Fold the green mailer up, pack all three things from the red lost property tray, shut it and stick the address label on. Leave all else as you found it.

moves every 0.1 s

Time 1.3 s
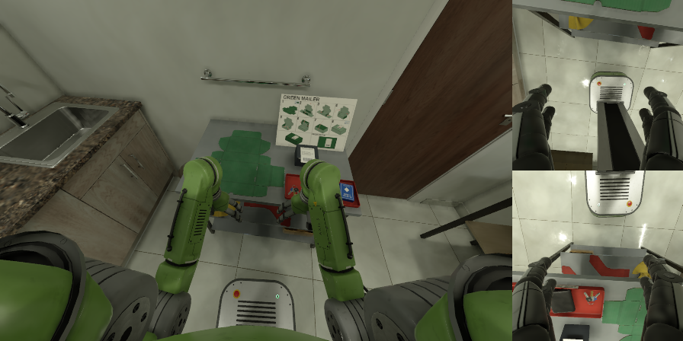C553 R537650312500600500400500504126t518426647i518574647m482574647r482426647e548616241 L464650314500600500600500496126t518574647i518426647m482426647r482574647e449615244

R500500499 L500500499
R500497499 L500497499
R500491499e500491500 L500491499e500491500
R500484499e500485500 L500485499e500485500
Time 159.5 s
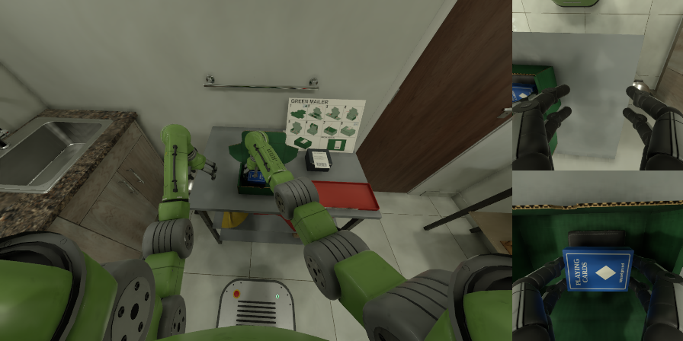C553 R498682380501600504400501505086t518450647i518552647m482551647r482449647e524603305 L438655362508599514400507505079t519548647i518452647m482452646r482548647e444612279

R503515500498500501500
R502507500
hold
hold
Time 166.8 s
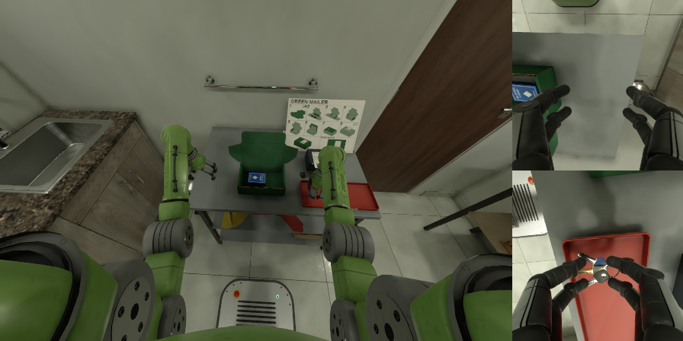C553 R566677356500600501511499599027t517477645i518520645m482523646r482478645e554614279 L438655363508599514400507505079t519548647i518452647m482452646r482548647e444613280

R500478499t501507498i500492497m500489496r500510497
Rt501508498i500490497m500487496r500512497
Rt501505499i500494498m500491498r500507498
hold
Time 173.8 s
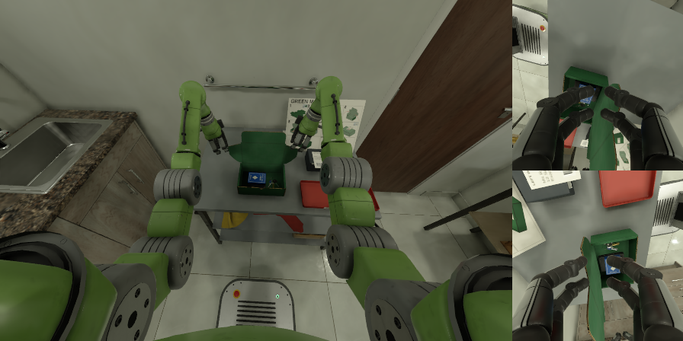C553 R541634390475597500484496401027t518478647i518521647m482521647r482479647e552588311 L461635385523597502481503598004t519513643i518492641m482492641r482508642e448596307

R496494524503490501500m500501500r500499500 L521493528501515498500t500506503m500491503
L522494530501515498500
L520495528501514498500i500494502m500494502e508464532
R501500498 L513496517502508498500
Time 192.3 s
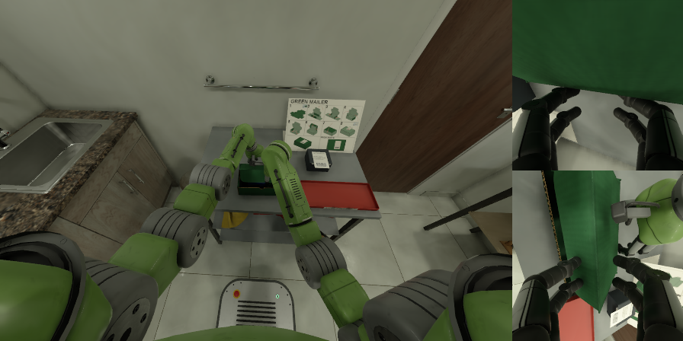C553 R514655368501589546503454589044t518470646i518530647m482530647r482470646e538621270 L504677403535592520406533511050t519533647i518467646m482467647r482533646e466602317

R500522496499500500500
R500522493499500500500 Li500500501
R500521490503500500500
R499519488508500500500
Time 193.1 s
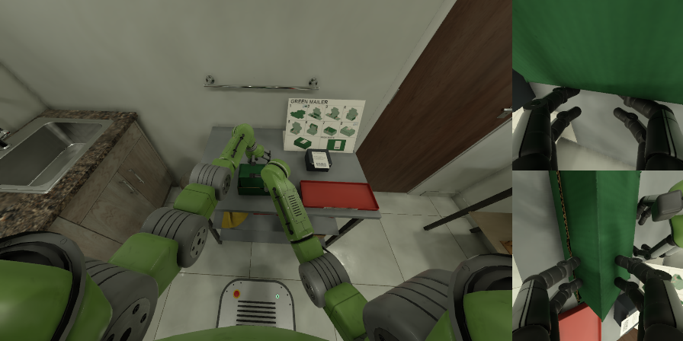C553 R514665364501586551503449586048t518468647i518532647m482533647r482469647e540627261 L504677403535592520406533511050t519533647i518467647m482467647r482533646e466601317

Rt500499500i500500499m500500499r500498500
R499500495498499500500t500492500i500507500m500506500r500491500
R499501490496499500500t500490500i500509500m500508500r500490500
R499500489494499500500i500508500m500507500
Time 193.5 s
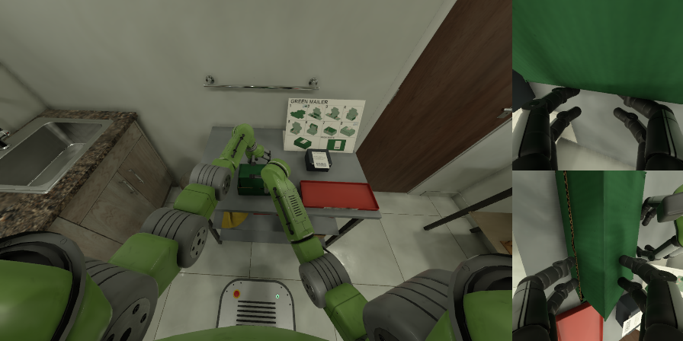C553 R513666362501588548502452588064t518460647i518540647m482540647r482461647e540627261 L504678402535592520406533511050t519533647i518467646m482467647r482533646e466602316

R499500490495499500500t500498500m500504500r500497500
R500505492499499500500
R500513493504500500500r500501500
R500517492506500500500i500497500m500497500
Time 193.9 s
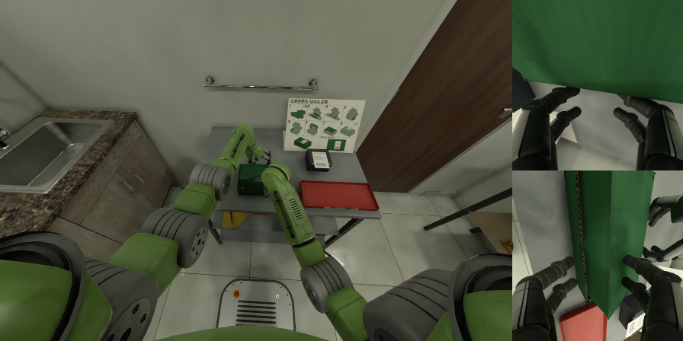C553 R513669359500587548501452587069t518460647i518544646m482545647r482460647e541627259 L504678402535592520406533511050t519533647i518467646m482467647r482533646e466602316

R500518492507500500500i500496500m500496500
R500518493507500500500i500495500m500495500
R500518494507500499500m500494500
R500517496i500494500m500493500
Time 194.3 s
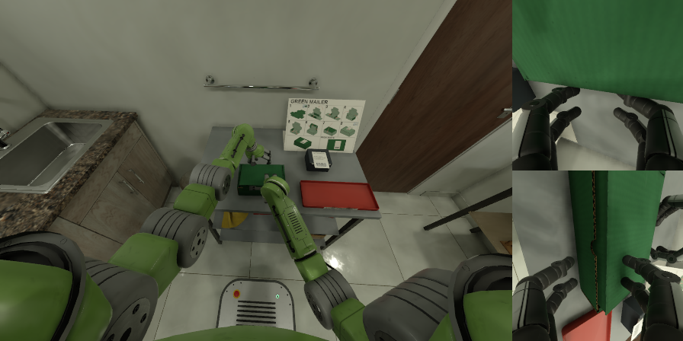C553 R513675357501583556501444583067t518460647i518543647m482543647r482460647e543631252 L504678402535592520406533511050t519533647i518467646m482467647r482533646e466602317

R500515498502500500500
R500511498i500494499m500494499
hold
hold
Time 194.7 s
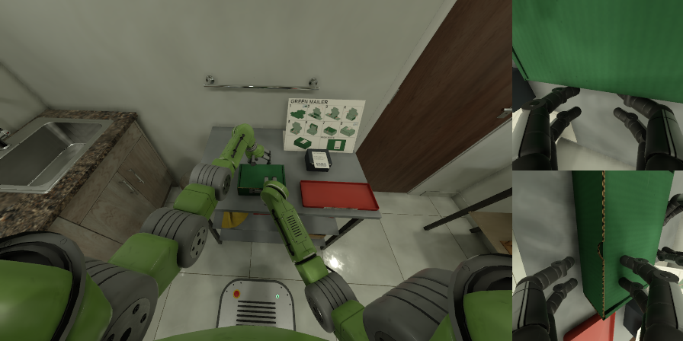C553 R513679357500582557501443582064t518460647i518539646m482540646r482460647e544633251 L504678403535592520406533511050t519533647i518467646m482467647r482533646e466602317

Ri500497500m500496500
R500498498t500503500i500498501m500498501r500503500 L499495498t500496499i500502500m500503500r500497500
R500487497t500508500i500500501m500500501r500508500 L494480501500499502500t500491499i500508500m500508500r500492500
R500473495t500512499r500512499 L487463504501498505500t500489500i500511500m500511500r500489500
R503465494t500512500m500501500r500512500 L479454498502497509500t500496499i500505499m500506499r500494499
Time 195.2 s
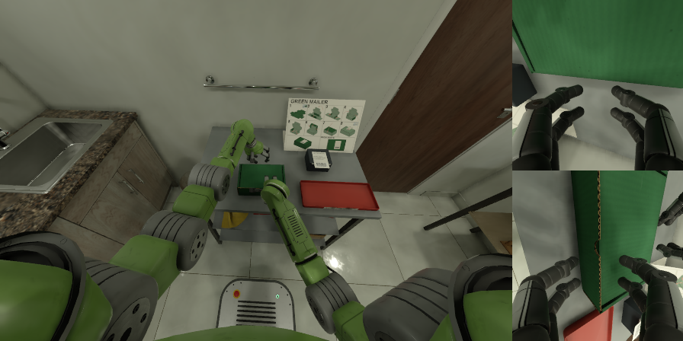C553 R513674356500582557501443582055t518467647i518539647m482539647r482467647e544632250 L502670403532593521405530510035t519525646i518473646m482474647r482526646e465600315

R508467492t500512500r500512500 L473457488501497511500t500486496i500520494m500521493r500480494
R515470492t500507498i500486498m500486498r500510498 L468467479498498510500t500498500i500503500m500503500r500497500
R522474494501500500500t500502500i500498500m500498500r500501500 L465479476495499508500t500493499i500510498m500510498r500490498
R533484506506501500500t500501500i500495500m500495500r500502500 L463487474493499508500t500504502i500494503m500493503r500506503
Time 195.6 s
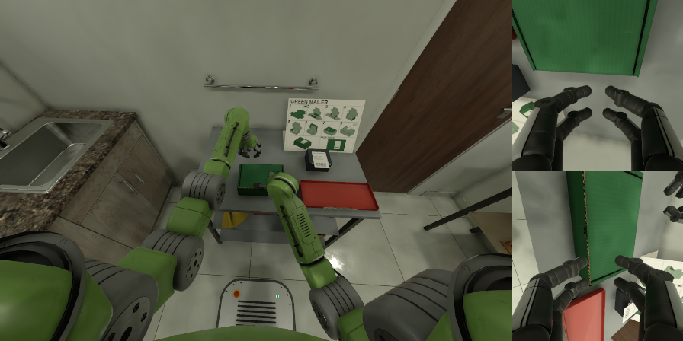C553 R519661354500582558501442582038t518478646i518532646m482532646r482479646e545629248 L489657397519596521402518507018t519518645i518483644m482485645r482516645e462601309

R543494519511501499500i500494501m500494501 L462487475493499508500
R550500525513501499500i500488500m500488500 L463487474493499507500
R552500525513501499500t500505499i500493499m500493499r500507499 L465488475493499506500t500502501i500498501
R554502522t500518494i500478492m500477492r500524491 L477492483495499504500
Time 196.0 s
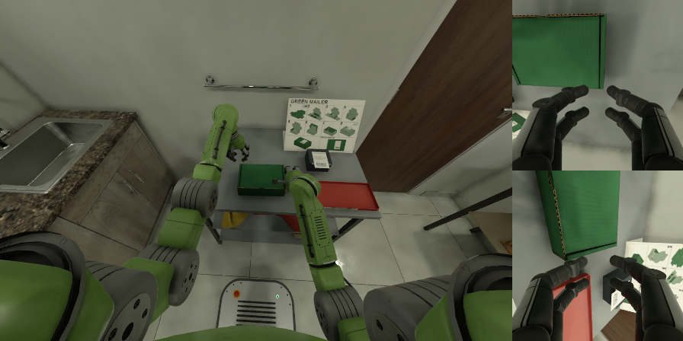C553 R538660363501572569502431572028t518480646i518524647m482525647r482480646e547632245 L474652387509599513400509504025t519520646i518479646m482480646r482520647e458601303

R555503519505501499500t500499500i500497500m500496500r500499500 Lr500501500
R555506518505501499500 L498500498
R554510518507501500500t500490503 L500500499499500501500
R553514516512501500500r500494502
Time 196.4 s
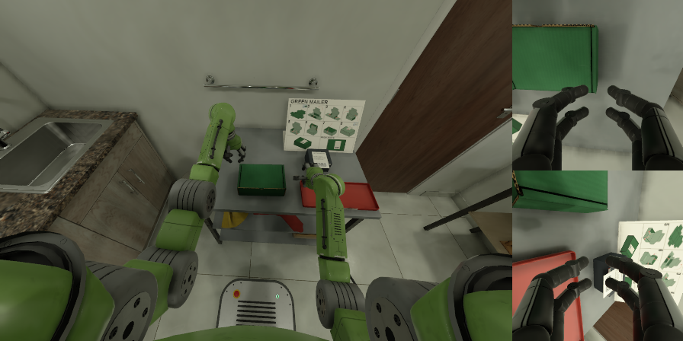C553 R560662371501567574502426567024t518480646i518520646m482520646r482481646e549633249 L472651385507599510400507503026t519521647i518479647m482479646r482521647e457600303

R551518514517501499500
R546525512523501498500
R541529510527502498500
R530523505521503498500
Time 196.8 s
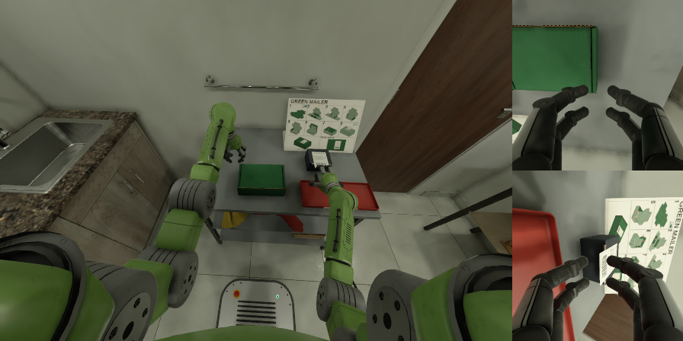C553 R579671378502543590502410543026t518479646i518521646m482521647r482479647e551640249 L472651385507599510400507503026t519521647i518479647m482479646r482521647e457600303

R516511501
hold
R499500499501501500500
hold
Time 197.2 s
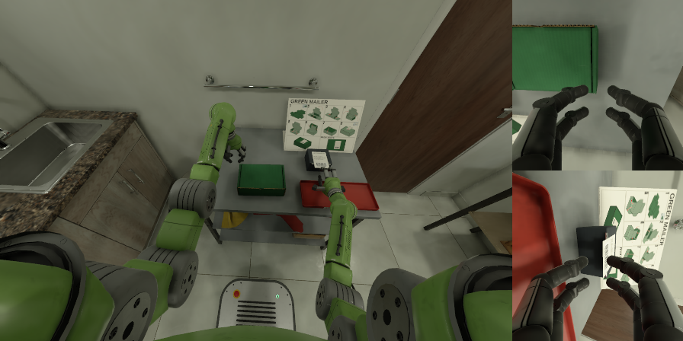C553 R583674378505535594502406535026t518479646i518521646m482521647r482479647e551642249 L472651385507599510400507503026t519521647i518479647m482479646r482521647e457600303

R499499499
hold
hold
L500500500
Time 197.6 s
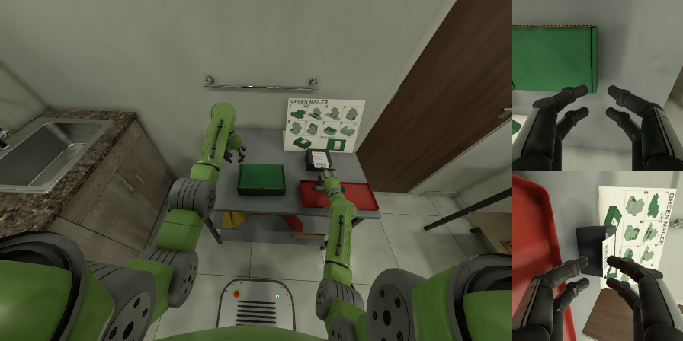C553 R583674379505535594502406535026t518479646i518521646m482521647r482479647e551642249 L472651385507599510400507503026t519521647i518479647m482479646r482521647e457600303

L500499500
L500499500
hold
hold
R501501512501500500500
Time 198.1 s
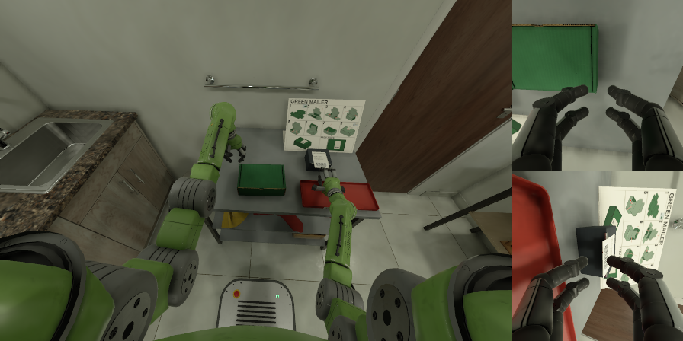C553 R583674379505535594502406535026t518479646i518521646m482521647r482479647e551642249 L472651386507599510400507503026t519521647i518479647m482479646r482521647e457600303

R502502524503499500500
R502502528
R501503522502500500500
R500501512 L499499499
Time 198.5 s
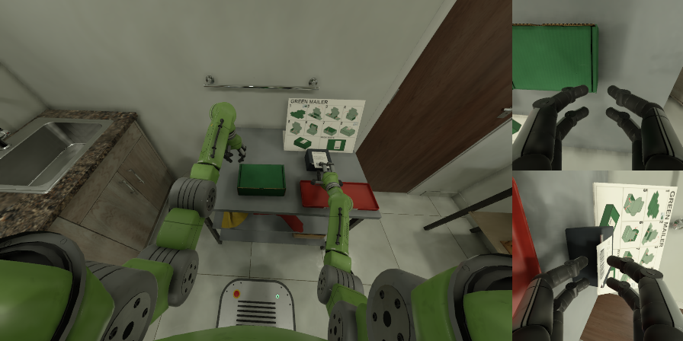C553 R583675388504532595502405532026t518479646i518521646m482521647r482479647e554642257 L472651386507599510400507503026t519521647i518479647m482479646r482521647e457600303

R500500503
hold
hold
R499498499t500502500i500498500m500497500r500503500
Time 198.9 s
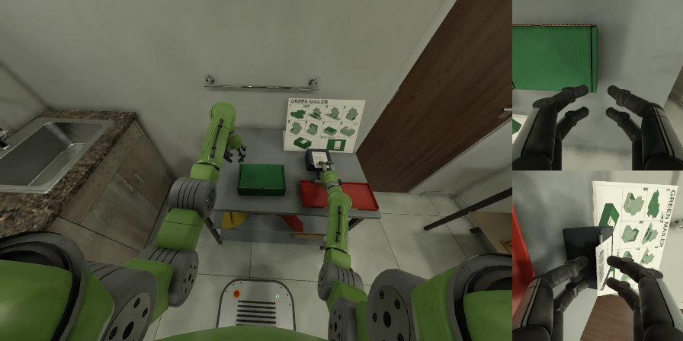C553 R584675390504531595502405531026t518479646i518521646m482521647r482479647e555642259 L472651386507599510400507503026t519521647i518479647m482479646r482521647e457600303

Rt500504500i500495500m500495500r500505500
Rt500504500r500505500
R500500499t500504500i500495500m500495500r500505500
Rt500504500i500495500m500495500r500505500
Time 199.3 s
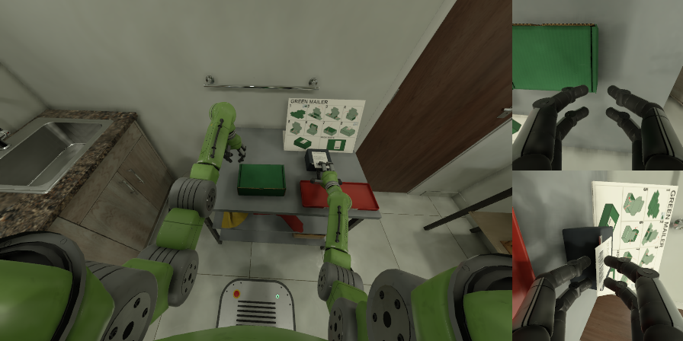C553 R583675390504531595502405531017t518484646i518516646m482516647r482484647e554642258 L472651386507599510400507503026t519521647i518479647m482479646r482521647e457600303

Rt500504500i500495500m500495500r500505500
Rt500504500i500495500m500495500r500506500
Rt500504500i500495500m500495500r500506500
Rt500504500i500495500m500495500r500506500
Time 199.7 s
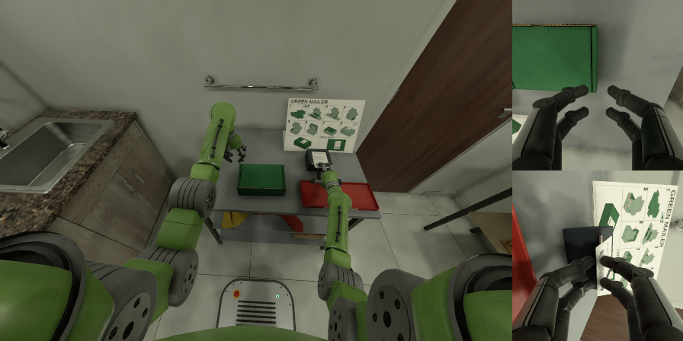C553 R584675390504531595502405531006t518489646i518510647m482510647r482491647e554642259 L472651386507599510400507503026t519521647i518479647m482479646r482521647e457600303

Rt500504500i500495500m500497500r500505500
R499494500499500500500t500504501i500498500m500500499 Le500505502
R499489501498500500500t500504500i500500499e501498502
R499485502498500500500t500502499i500494498m500493498r500506497
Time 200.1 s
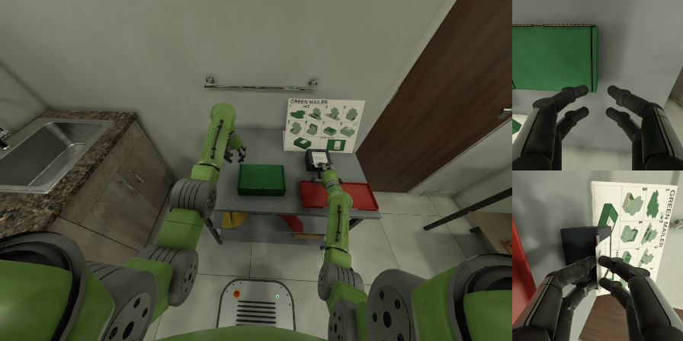C553 R583673390504532595502405532000t518493647i518508647m482510647r482494647e554641259 L472651386507599510400507503026t519521647i518479647m482479646r482521647e457602303

R500486502497500500500t500506496i500486494m500485494r500513493
R500480502497500500500t500510494i500480490m500479490r500520489
R500476503496500500500t500511494i500481490m500480490r500521488
R500474503495500500500i500483491
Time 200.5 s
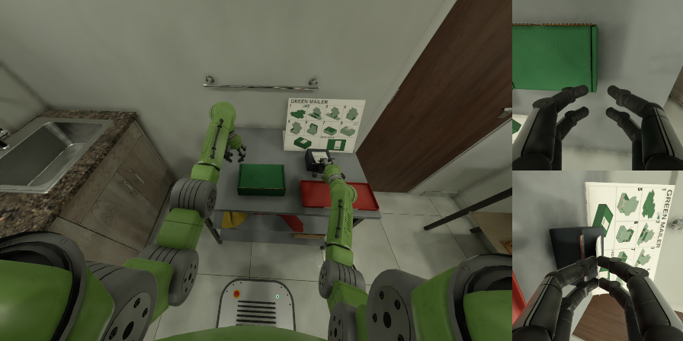C553 R584666391504537593502407537000t518494646i518505646m482507646r482495646e555639260 L472651385507599510400507503026t519521647i518479647m482479646r482521647e457601303

R500475503495500500500r500520489
R500483502
hold
hold
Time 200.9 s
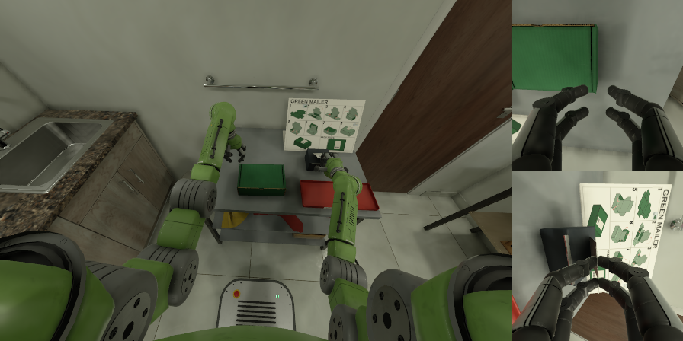C553 R584659392504541591502409541000t518494646i518505646m482506646r482495646e555636262 L472651386507599510400507503026t519521647i518479647m482479646r482521647e457601303

hold
R479490497499499500500
R459481495498498500500
R446481493497498500500
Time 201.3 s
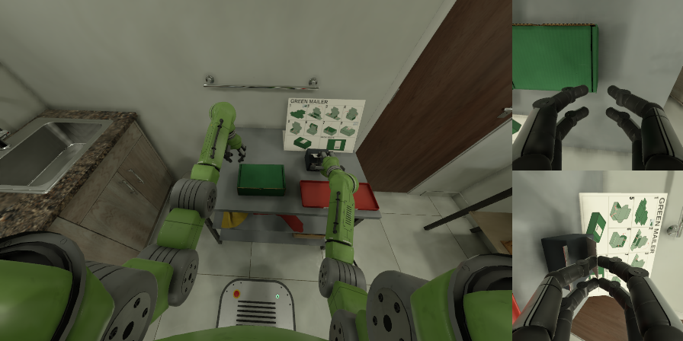C553 R576656391503542591502409542000t518494646i518505646m482506646r482495646e553636260 L472651385507599510400507503026t519521647i518479647m482479646r482521647e457601303

R445488491497499500500
R444494488497499500500
R445497486497499501500
R446499484497499501500
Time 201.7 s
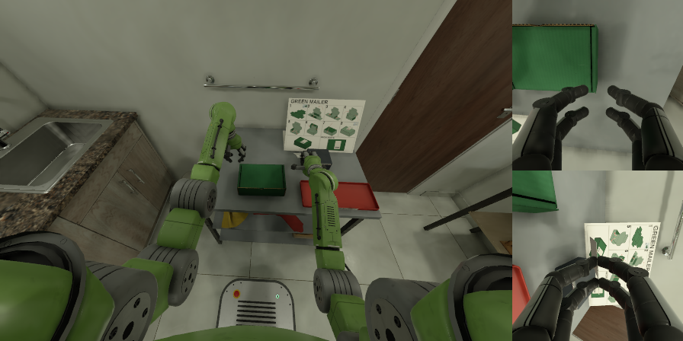C553 R554653387502546589501411546000t518494646i518505646m482506646r482495646e549635255 L472651386507599510400507503026t519521647i518479647m482479646r482521647e458601303

R446499482
R447499481498500500500
R447499479497500500500
R448501478497500500500
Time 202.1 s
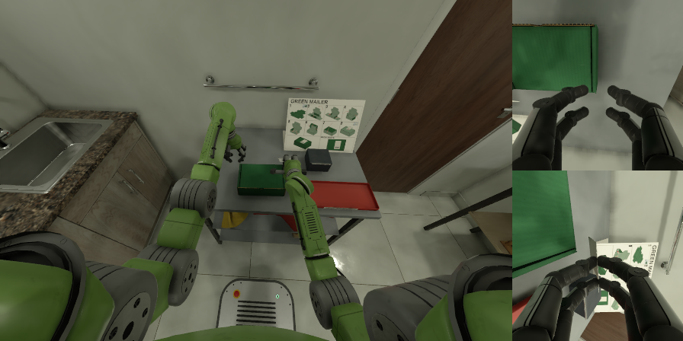C553 R532653379503549587501413549000t518494646i518505646m482506646r482495646e546635250 L472651386507599510400507503026t519521647i518479647m482479646r482521647e457601304

R448505477497499501500 L504499500
R450509477497499501500 L522500504499500501500
R454513478497499500500 L542501508498500502500
R471516484497500500500 L554503508497500504500
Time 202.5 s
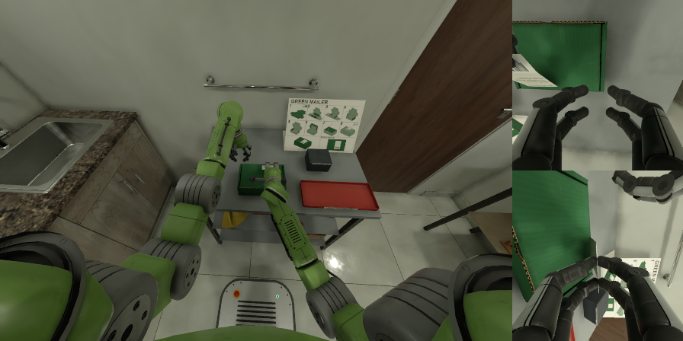C553 R512656370502553585501415553000t518494646i518505646m482506646r482495646e545635248 L480651388506599508400506503026t519521647i518479647m482479646r482521647e462598307

R489517492497500501500 L556505505497499504500
R500517496496500501500 L552508501497499503500
R501517495496499500500 L546512498497500503500
R500516494497499500500 L539523493497500502500
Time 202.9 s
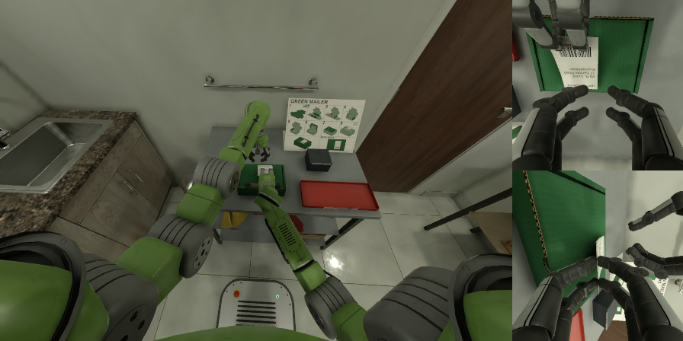C553 R509664367502557582501418557000t518494646i518505646m482506646r482495646e544636248 L501655389500600503400500502026t519521647i518479647m482479646r482521647e474590314

R499515494497500500500t500510495m500480489 L531533489497500500500
R499510496 L518532490
L506523495
L500518497
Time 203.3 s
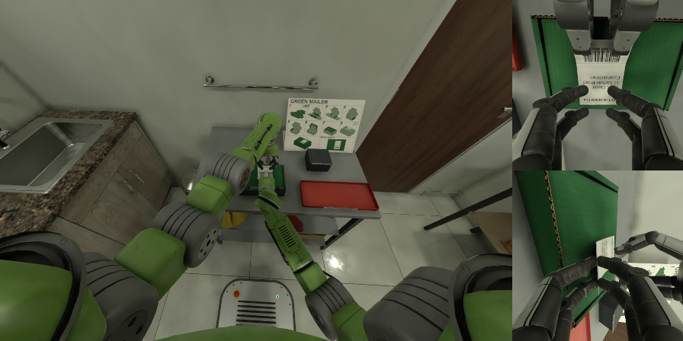C553 R509668366502559581501419559000t518494646i518505646m482506646r482495646e544636247 L509667386500600499400500502026t519521647i518479647m482479646r482521647e480591316

L498516497
L499513497
L499510498
L499509497
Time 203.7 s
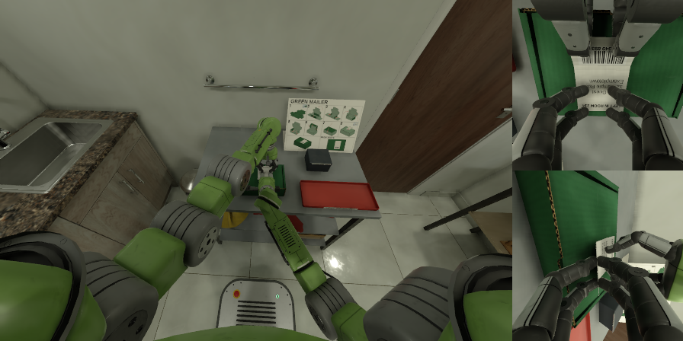C553 R509669366502559581501419559000t518494646i518505646m482506646r482495646e544636248 L510671386500600500400500502025t519521647i518480646m482479646r482521646e480592317

hold
R500498499
Li500499501
Rt500507496i500487494m500485492r500516492 Lt499500500i500498501m500499501
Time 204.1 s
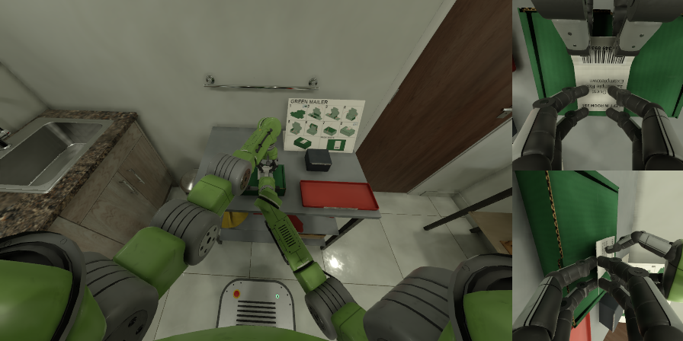C553 R509669366502559581502419559000t518494646i518505646m482506646r482495646e544636248 L510671387500600500400500502025t519521646i518480646m482479646r482521646e480592317

R500496501t500503499i500496498m500495498r500506498
R500494502t500499500i500501500m500501500r500499500
R500495502t500499500i500501500m500501500r500499500
Rt500498500i500502500m500502500r500498500 Lr500501501
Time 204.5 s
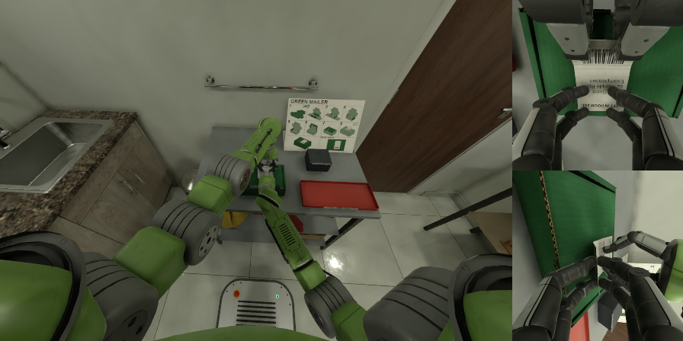C553 R509667367502559581501419559000t518492646i518507646m482508646r482493647e544636249 L510671387500600500400500502025t518521646i518480646m482480646r482521646e480592317

Rt500498499i500503500m500502500r500498499 Li500497501m500498501
Rt500495499i500506500m500506500r500493499
Rt500494500i500506500r500493499
Rt500495500r500493499 Lt500500501
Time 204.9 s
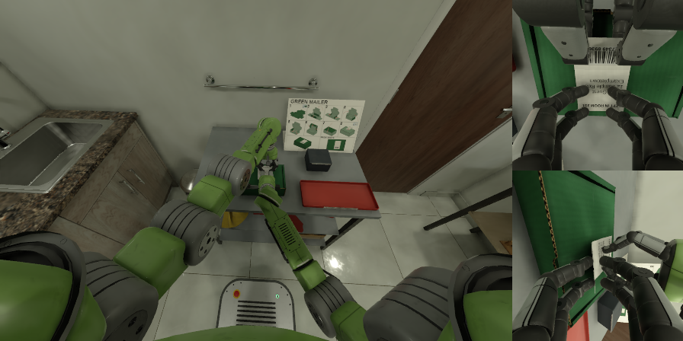C553 R509667368502559581501419559009t518486646i518511646m482512646r482486647e544636249 L510671387500600501400500502025t518521646i518480646m482480646r482521646e480592317

Rt500496500m500502500 Li500496502
Rt500497500
R500499499499500500500t500503500i500496499m500495499r500506498 Lm500498501
R500500499495499500500t500510497i500488495m500488495r500515495
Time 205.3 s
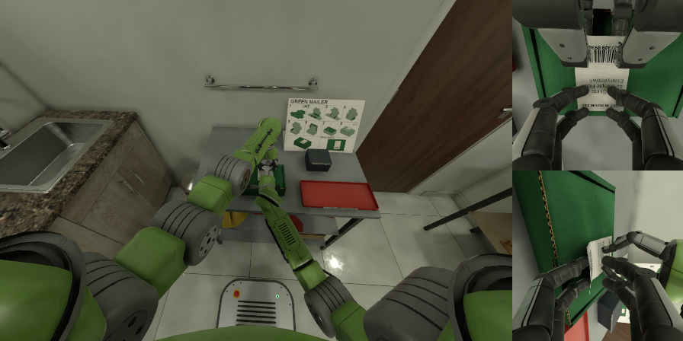C553 R509667368502559581501419559014t518483646i518513646m482513646r482482647e544636249 L510671387500600501400500502025t518521647i518480647m482479646r482521646e480592317

R500501500490497500500t500514495i500482492m500482492r500522492 Lm500497501
R500500500488496500500i500486494r500517493
R499500500487496500500t500505498i500496499m500494498r500508497 Lt500501500r500501501
R499500499488496500500t500502500i500499501m500498500r500503499 Li500496501
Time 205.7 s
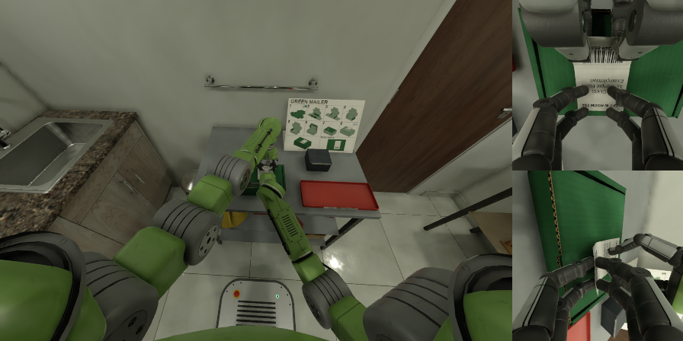C553 R509668367499570571498429570000t518490644i518504643m482504643r482491644e542633254 L510671387500600500400500502025t518521647i518480647m482479646r482521646e480592317

R499501498488495500500t500500501i500501501m500501501r500501500
R499501496488494500500t500499501i500502501m500502502r500499501 Lr500502501
R499501494489494500500t500498500i500503501m500503502r500498501 Lr500502502
R499501492490494499500i500504501m500503501r500498501 Li500495502
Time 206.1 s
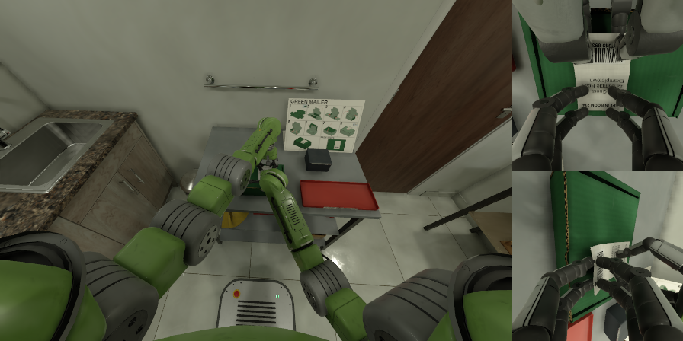C553 R509669366494581559493441580000t518490646i518506644m482506645r482490645e541631259 L510671387500600501400500502025t518521646i518480646m482479646r482521646e480592317

R499500490491494499500t500498500r500498501 Lt500501501
R499499489492494499500t501497500i500502501m500503501 Lm500498501
R499499488493494499500i500501501
R498499488495495499500i500501501m500502501r500499500 Li500498500
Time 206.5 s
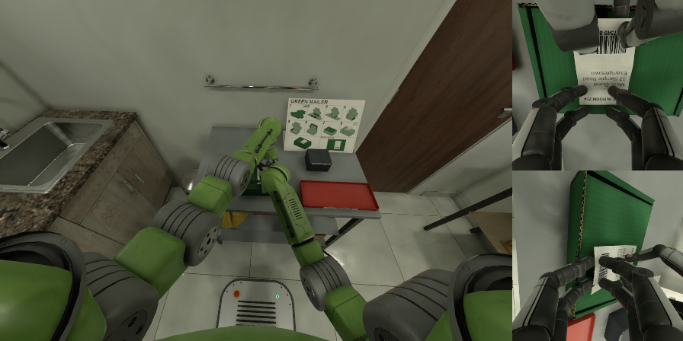C553 R508669362491586549485450585006t519488646i518510646m482509645r482489646e541629260 L510671387500600501400500502028t518522647i518477647m482478647r482520647e480592317

R499501490496497499500t500498501i500505501m500505501r500496500 Lt500500499m500499501
Rm500505501 Lt500499499r500503501
Rr500495501 Li500500501
R500500500499500500500 Li500501500r500504501
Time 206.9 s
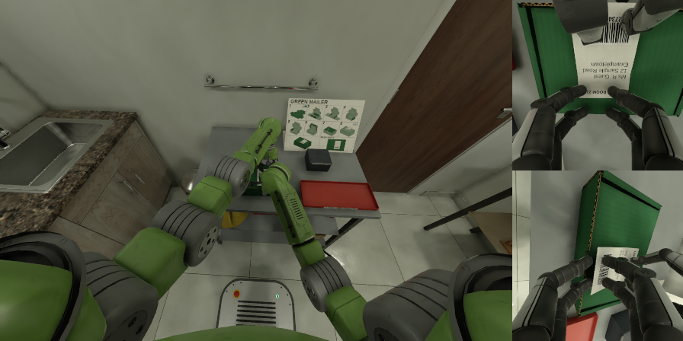C553 R508669360491588546482453586012t519486647i518514647m482514647r482486646e541628260 L510671387501600502400501502028t518521646i518477647m482478647r482520647e480593317

Rr500499500 Li500501500
L497509495498500501500i500502500m500499500
Rr500501500 Le499506499
hold
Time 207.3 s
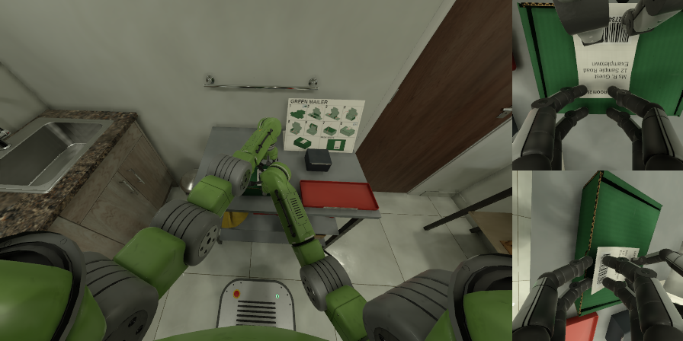C553 R508669360491588546482453587013t519486647i518515647m482514647r482485647e541628261 L510671387500600501400500502027t518521646i518477647m482479647r482521646e480593317

Li500502500
hold
Li500503500
Lm500499501
R500501501
hold
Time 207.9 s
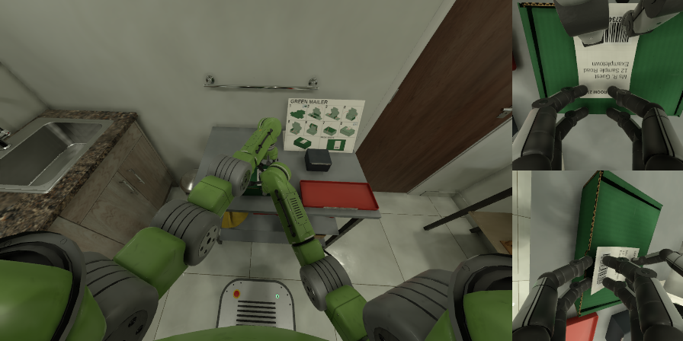C553 R508670360491589546482453587013t519486647i518515647m482514647r482485647e541628261 L510671387500600501400500502026t518521646i518478647m482479647r482521646e480593317

Li500503500
hold
hold
R499499500505505498500
R498499500511509496500 Lr500502502
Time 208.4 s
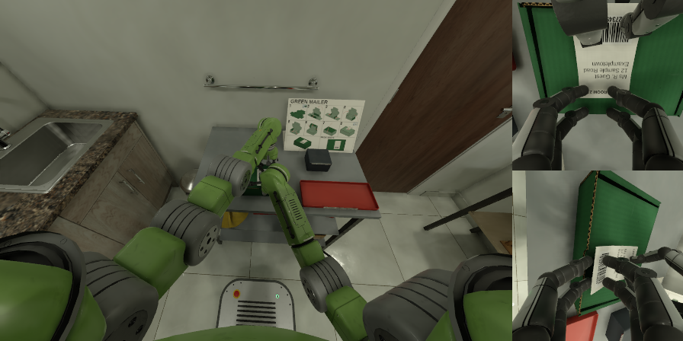C553 R508669360494587550485450585013t519486647i518515647m482515647r482485647e540628260 L510671387500600501400500502025t518521646i518480647m482479647r482521646e480593317

R498499500515510497500
R499499500516509499500
R500498500517508500500
R500498500517507502500
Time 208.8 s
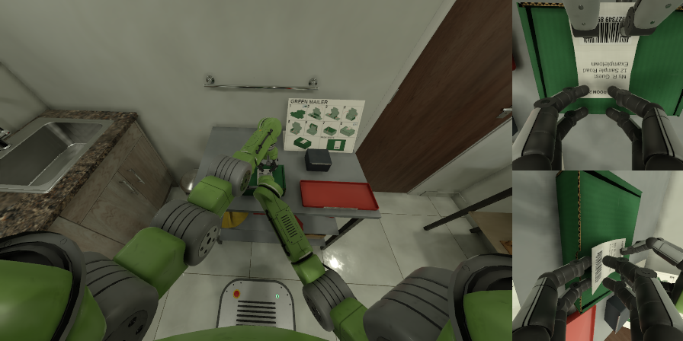C553 R508668361503573568494432573013t519486647i518515647m482515647r482485647e542632252 L510671387500600502400500502024t518521646i518480647m482478647r482521647e480593317

R501499499518504504500
R501499498517501505500 Li500499500
R501499498511499504500 Lr500503502
R500500499505499502500
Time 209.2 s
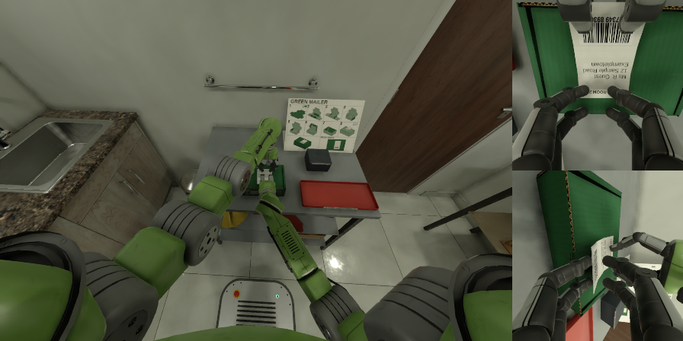C553 R509667361500560580500420560013t519486647i518515647m482515647r482485647e546636244 L510671388500600502400500502024t518521646i518480647m482478647r482521647e480593317

hold
Li500499500
R499500501 Lm500500501
Rt500503500i500497500m500497500r500503500 L497507495i500499500r500504501
